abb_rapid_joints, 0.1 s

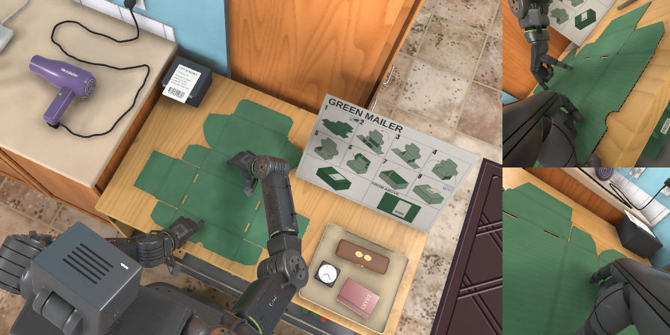R joints 45 14 -54 55 74 -56 -46, 559 -27 790, -9 4 -100, 38 92 1, 63, tips 13 -12 103, 13 89 104, 5 36 62, -8 34 55, -18 33 50. L joints 3 28 -62 118 -18 -66 51, 332 22 780, 11 0 -99, -93 35 -10, 29, tips 13 -11 90, 13 -68 91, 5 -37 62, -8 -34 56, -18 -33 50. Torso joints 774. Base. Camera 86 -252 2230, 33 13 -94, 41 -91 2
T_ROB_R: MoveAbsJ [45.1,13.6,-54.1,55.1,73.8,-55.7,-46.4], vmax, fine, tool0;
T_ROB_R: g_MoveTo 62.6;
T_ROB_R: Set_thumb [12.9,-12.5,102.6];
T_ROB_R: Set_index [12.6,88.9,103.8];
T_ROB_R: Set_middle [5.0,36.5,62.4];
T_ROB_R: Set_ring [-8.5,33.5,55.3];
T_ROB_R: Set_little [-17.9,32.6,50.5];
T_ROB_L: MoveAbsJ [3.4,28.0,-62.2,118.2,-17.7,-66.3,50.7], vmax, fine, tool0;
T_ROB_L: g_MoveTo 28.9;
T_ROB_L: Set_thumb [12.5,-10.9,90.5];
T_ROB_L: Set_index [12.9,-68.1,91.4];
T_ROB_L: Set_middle [5.0,-36.7,62.1];
T_ROB_L: Set_ring [-8.2,-33.7,55.5];
T_ROB_L: Set_little [-18.1,-32.9,50.3];
Set_torso [773.8];
Set_base [0.0,0.0,0.0];

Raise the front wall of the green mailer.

T_ROB_R: MoveAbsJ [44.8,13.2,-54.1,53.8,74.1,-55.2,-47.5], vmax, fine, tool0;
T_ROB_R: g_MoveTo 59.5;
T_ROB_R: Set_thumb [12.6,-9.4,103.6];
T_ROB_R: Set_index [12.6,89.0,104.2];
T_ROB_R: Set_middle [4.9,36.9,62.3];
T_ROB_R: Set_ring [-8.6,33.6,55.2];
T_ROB_R: Set_little [-17.1,32.5,50.1];
T_ROB_L: MoveAbsJ [3.6,28.0,-62.0,118.0,-17.4,-66.2,50.6], vmax, fine, tool0;
T_ROB_L: g_MoveTo 29.5;
T_ROB_L: Set_thumb [12.5,-9.9,90.5];
T_ROB_L: Set_index [12.6,-68.2,91.3];
T_ROB_L: Set_middle [5.0,-36.7,61.5];
T_ROB_L: Set_ring [-8.2,-33.7,55.6];
T_ROB_L: Set_little [-17.9,-32.9,50.5];
Set_torso [772.7];
